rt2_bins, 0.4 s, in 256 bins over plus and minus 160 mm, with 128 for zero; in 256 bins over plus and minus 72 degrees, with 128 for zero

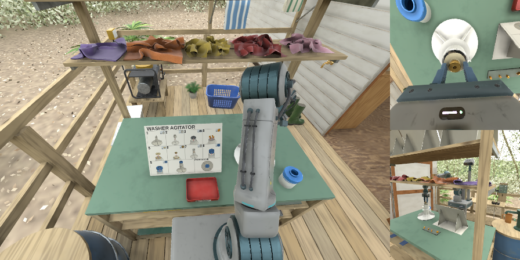R 531 -264 245, 1 0 -100, 1 100 0, 39. Base. Camera 4 145 824, 70 -4 -71, -6 -100 0

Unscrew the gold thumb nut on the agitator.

0 128 128 128 128 129 47 164 128 128 128
